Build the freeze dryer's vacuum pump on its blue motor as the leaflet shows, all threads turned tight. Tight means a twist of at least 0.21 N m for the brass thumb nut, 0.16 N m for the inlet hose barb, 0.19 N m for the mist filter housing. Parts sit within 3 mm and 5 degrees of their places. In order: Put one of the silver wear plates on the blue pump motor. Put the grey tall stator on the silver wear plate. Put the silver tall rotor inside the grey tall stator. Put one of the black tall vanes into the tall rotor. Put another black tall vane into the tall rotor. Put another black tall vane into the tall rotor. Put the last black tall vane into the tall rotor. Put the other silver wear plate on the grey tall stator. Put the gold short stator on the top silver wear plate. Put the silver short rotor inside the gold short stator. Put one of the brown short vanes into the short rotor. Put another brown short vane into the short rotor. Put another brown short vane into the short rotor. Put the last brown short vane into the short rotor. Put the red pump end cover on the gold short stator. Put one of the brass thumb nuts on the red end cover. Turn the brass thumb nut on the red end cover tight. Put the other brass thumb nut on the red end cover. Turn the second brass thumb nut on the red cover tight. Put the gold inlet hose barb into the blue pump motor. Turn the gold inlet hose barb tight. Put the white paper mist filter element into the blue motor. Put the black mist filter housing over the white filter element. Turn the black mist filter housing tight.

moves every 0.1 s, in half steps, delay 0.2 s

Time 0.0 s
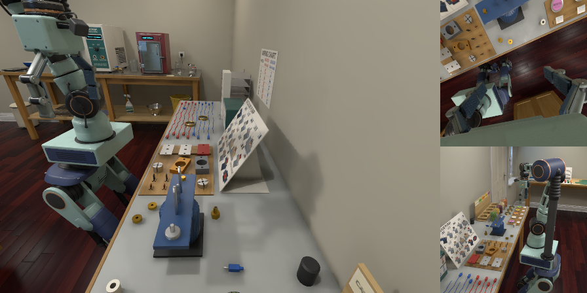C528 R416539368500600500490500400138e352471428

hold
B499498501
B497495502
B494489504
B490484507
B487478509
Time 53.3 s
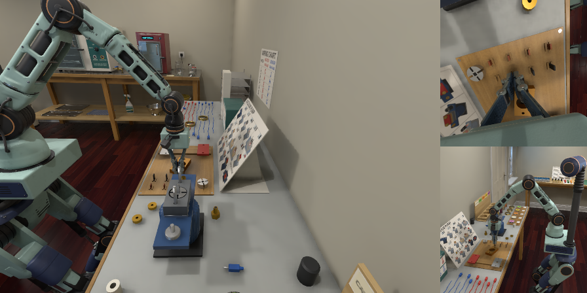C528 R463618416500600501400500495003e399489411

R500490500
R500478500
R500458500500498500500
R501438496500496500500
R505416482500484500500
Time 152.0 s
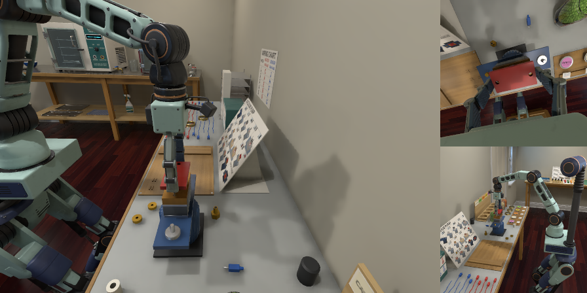C528 R477573354499600500504500400104e395484378

R500510500
R500508500
R500506500
R500508500
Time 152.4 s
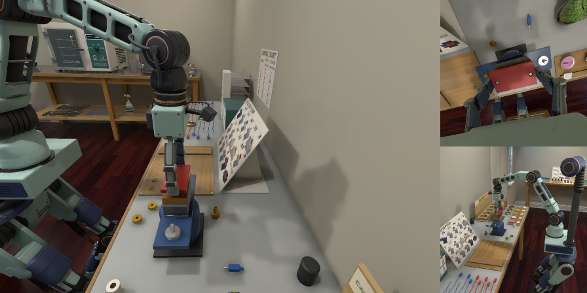C528 R477576354499600500504500400104e395485377

R500510500
R498510501
R498508501
R500508500
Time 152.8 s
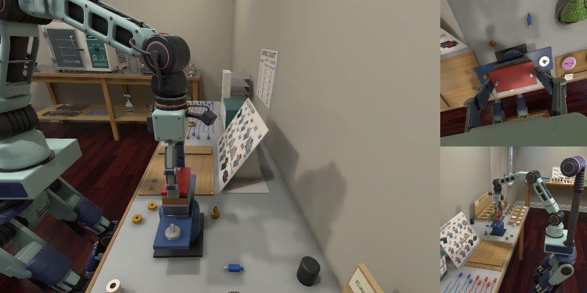C528 R477578354499600500504500400104e396485377

hold
R500502500
hold
hold
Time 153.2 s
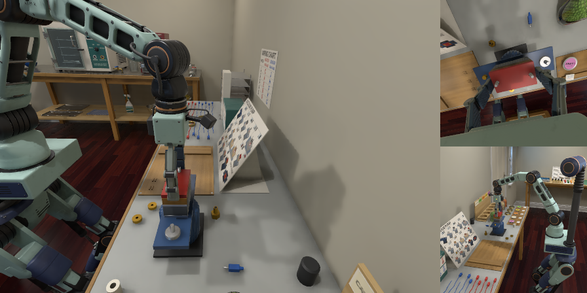C528 R477579354499600500504500400104e396485377

R500500500500498500510
hold
hold
hold
R500494500
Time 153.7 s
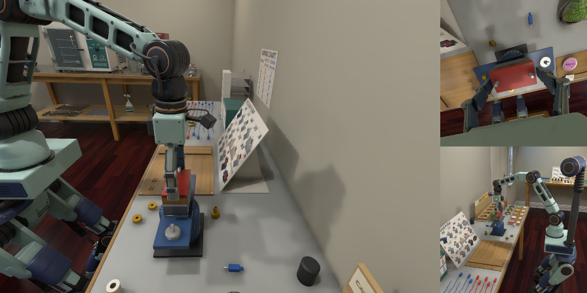C528 R477579354499600500505500400114e396485377

R500482500
R498460501
R499438502
R488432510
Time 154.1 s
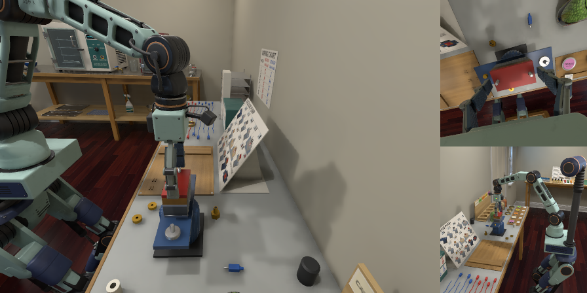C528 R477577354499600500505500400114e396485377

R474442523
R454466539500500500460
R432490557500500500460
R420516566500502500460
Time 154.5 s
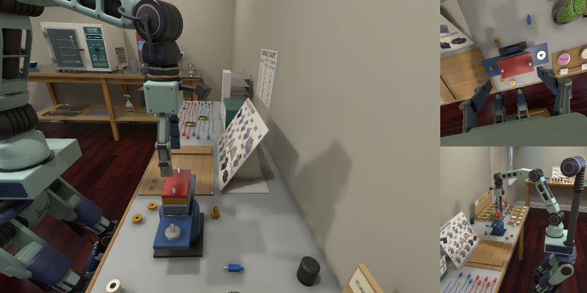C528 R472563357500600500505500400114e390481379

R419540569501502502460
R430566559502500501460
R444590549502500501464
R459604536
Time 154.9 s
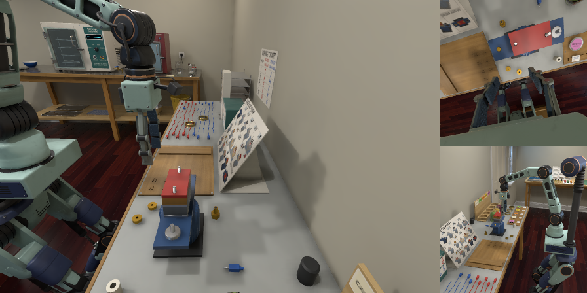C528 R455569371500600500504500400071e375473386

R472612523
R481612514
R492612507
R497600503
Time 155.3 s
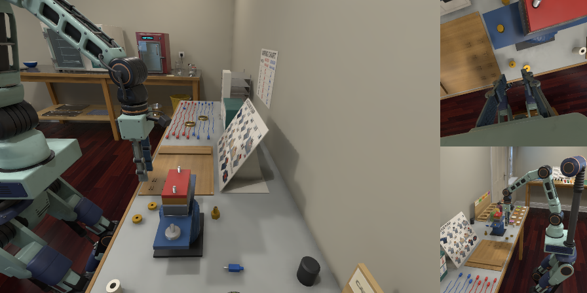C528 R447592378500600500504500400042e374472387

R500582500
R500560500
R499536498
R499518498
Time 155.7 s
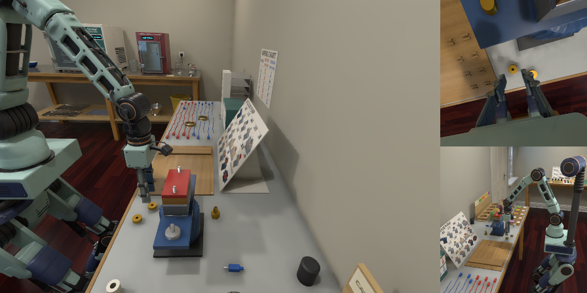C528 R446613378499600501504501400042e386478386

R500506500
hold
hold
hold
R502508501
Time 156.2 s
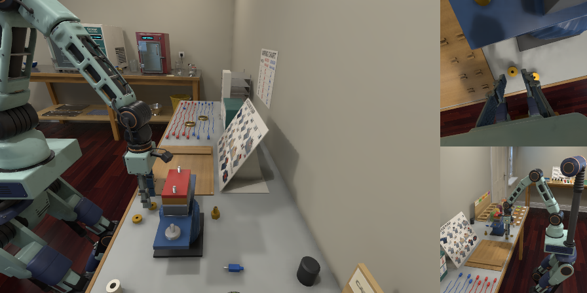C528 R446617378500600501504501400042e390480385

R505516503
R507524502
R504530501
R502526501
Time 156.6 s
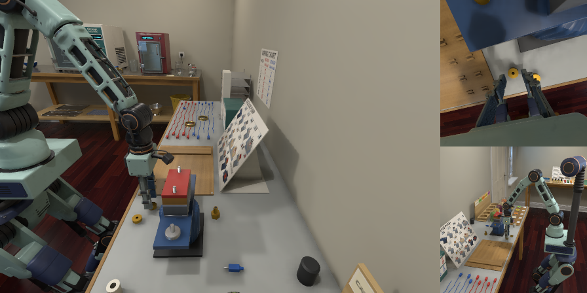C528 R447619379500600501504501400042e391481385

R500518500
hold
R500502500500500500481
R500500500
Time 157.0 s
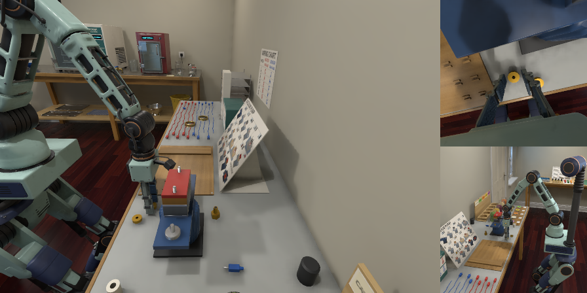C528 R447624379499600501504501400042e395483385

hold
hold
hold
hold
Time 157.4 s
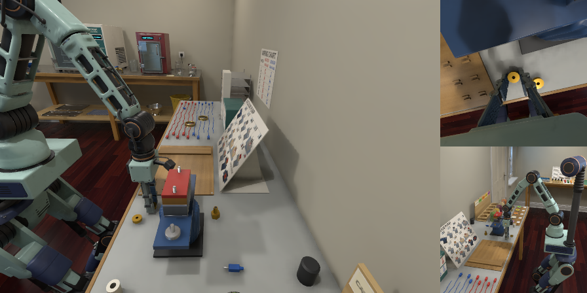C528 R447624379500600501504501400029e395484385

R500498500500500500492
R500488500
R500472500
R500444500
R501418502
R501396502
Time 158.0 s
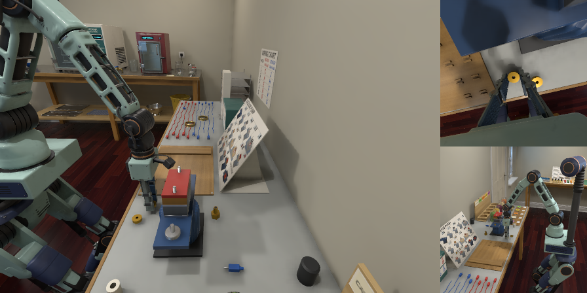C528 R447621379500600501504501400029e393482385

R502384499501496502500
R505378496501482502500
R511380495501466502500
R522380489500442500500
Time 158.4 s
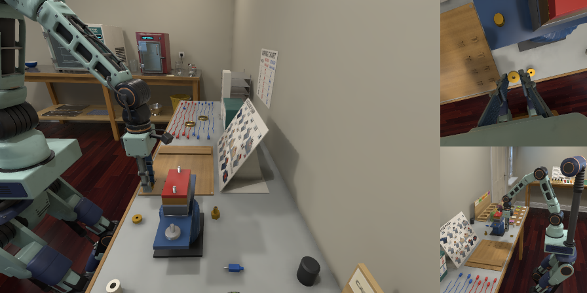C528 R447599379500600501505501400029e379475387

R536388481500420500500
R558400470498406501500
R576424460499402502500
R586454455501408502500
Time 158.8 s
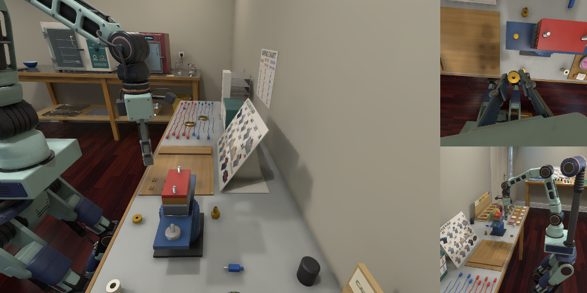C528 R452573376500600500545500411029e371471387

R586484453500424500500
R570512462499444498500
R551530474499460498500
R527534485499478498500
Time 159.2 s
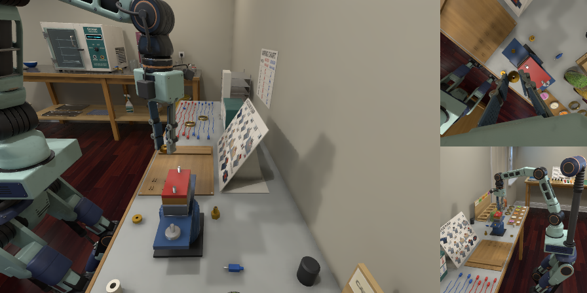C528 R469562367498600500591502458029e385478381

R509526495499492498500
R502514499
hold
hold
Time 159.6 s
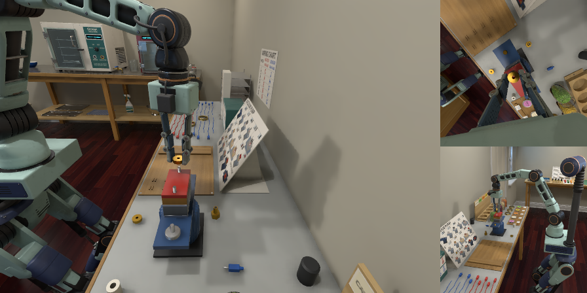C528 R476568364499600500597501476029e392482377

hold
hold
R498504501
R498510501499500498500
R500510500
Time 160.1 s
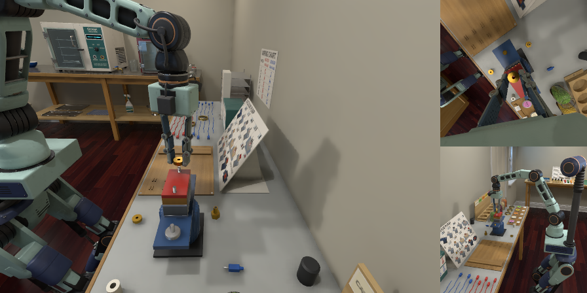C528 R476568364499600500597501476029e392482377

R500510500
R500512500
R500512500
R500510500
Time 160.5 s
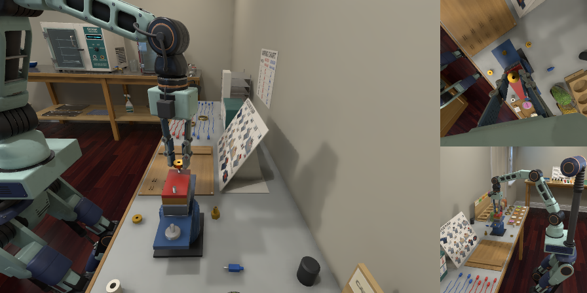C528 R476571364500600500597500476029e391482378

R500510500
R500510500
R500510500
hold
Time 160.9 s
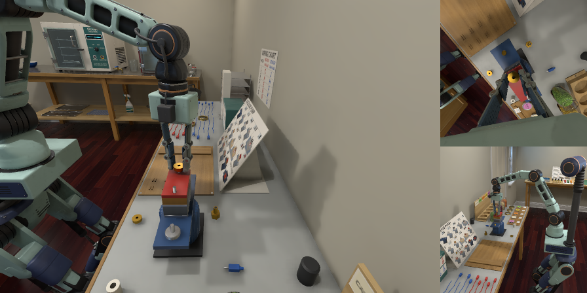C528 R476573364500600500597500476029e392482377

R500500500
hold
hold
hold
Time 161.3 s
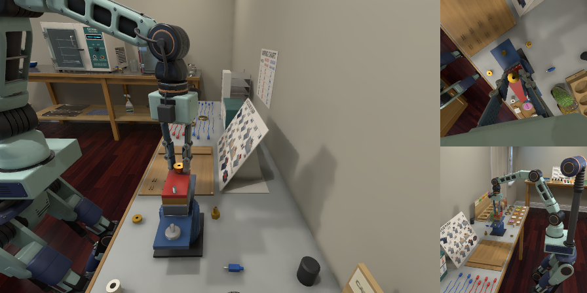C528 R476573364500600500597500476028e392482377

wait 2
R500500500500548500500
R500500500500594500500
R500500500500612500500
R500500500500612500500
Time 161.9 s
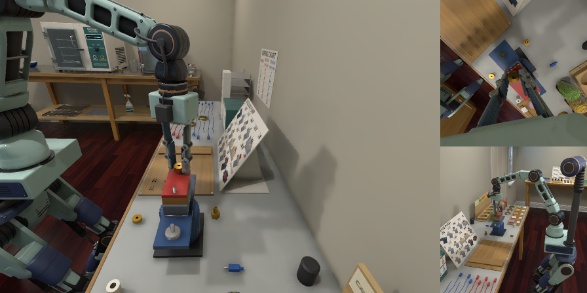C528 R476573364500600500588500453028e392482378

R498500501500612500500
R498500501499612498500
R498500501499610498500
R498500501500612500500
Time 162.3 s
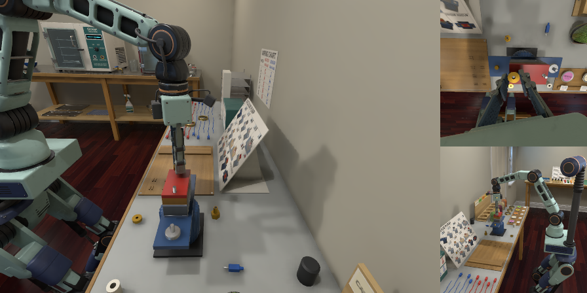C528 R476573364500600500522500403028e393482382

R499500502500614500500
R499500502500614500500
R499500502500612500500
R499498502500610500500
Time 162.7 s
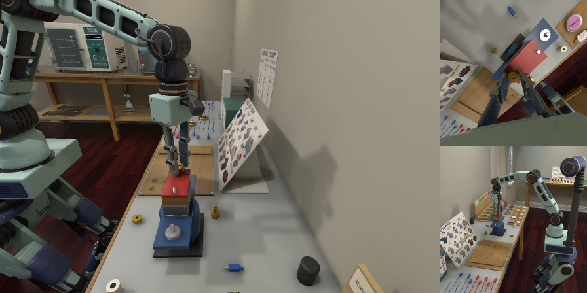C528 R476573364500600499441499419028e394482386

R499498502499612498500
R501498502499612498500
R501498502499612498500
R501498502501612498500
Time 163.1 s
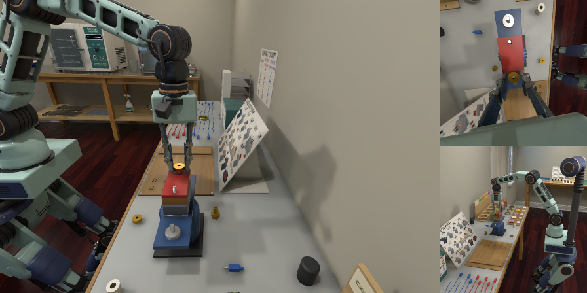C528 R476573364499600499400499490028e395483391

R501498502501612498500
R501498502499612498500
R501498502498612499500
R501498502499606498510
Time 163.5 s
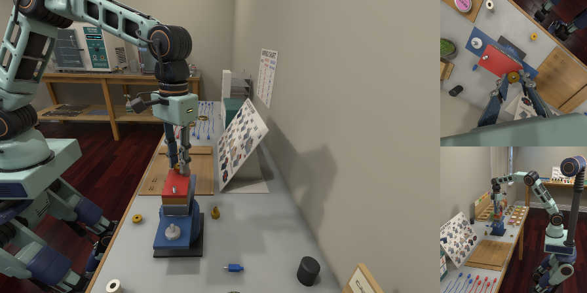C528 R476573364499600500427499569028e397484395

R501498502499564498508
R500498500499522498500
hold
R499500498498492501500
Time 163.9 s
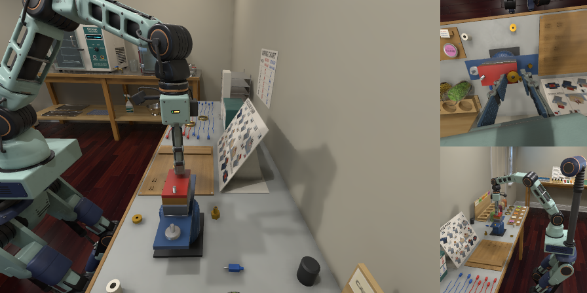C528 R476573364500600500480500598037e398486399

R500500500498454501500
R500502500501412502500
R499500498501392502500
R500500500501386502500
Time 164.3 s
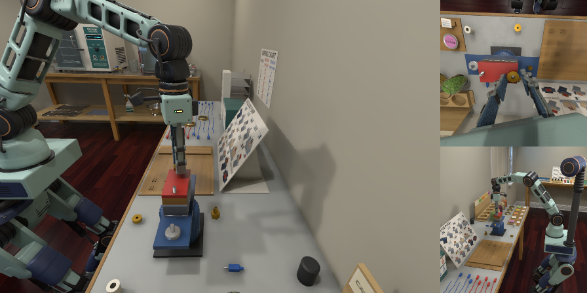C528 R476573364500600499458501591037e398485399

R498500501500388500500
R499500498500388500500
R499500498501388502500
R500502500501388502500
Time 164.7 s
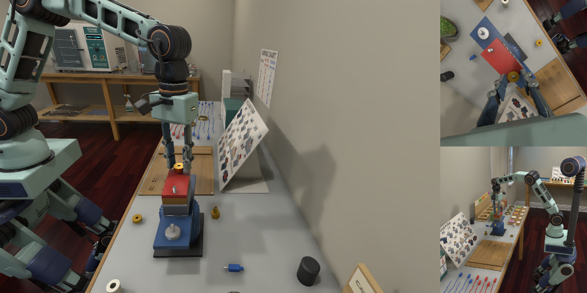C528 R476573364500600499404500529037e396484394

R501502502501388502500
R500500500500388500500
R500498500500388500500
R500500500501390502500
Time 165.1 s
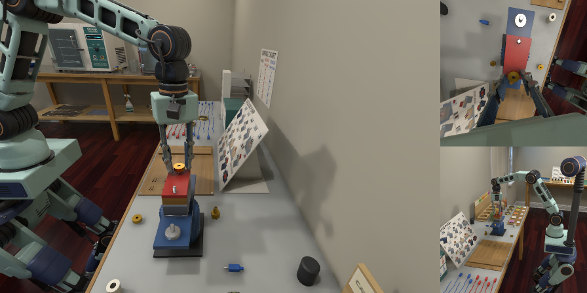C528 R476573364499600500415499447037e395483389

R500500500499390502500
R500502500500390500500
R500500500500388500500
R499500498501388502500
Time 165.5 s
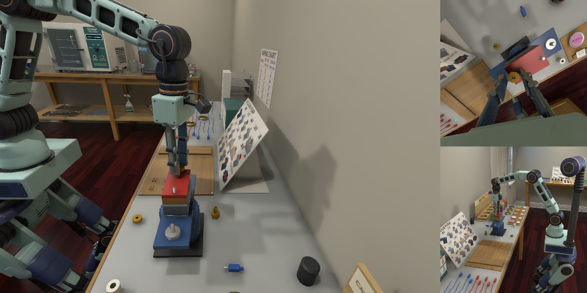C528 R476573364500600499483499401037e394482385

R500500500501388502500
R500502500501388502500
R500500500500390500500
R500500500500390500500
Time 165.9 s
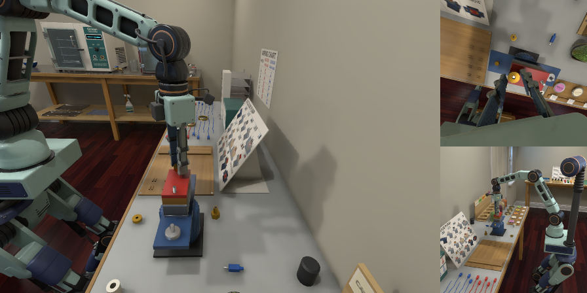C528 R476573364500600500563500423037e393482380

R500500500500388500500
R500500500501390502500
R500500500501390502500
R500500500500388500500
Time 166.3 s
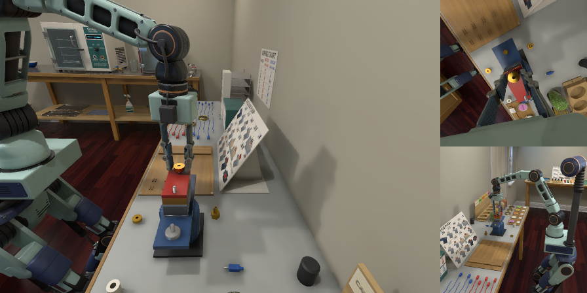C528 R476573364500600500600500495037e392482376

R498500501500390500500
R498500501500396500482
R500502500500438500500
R500502500500478500500
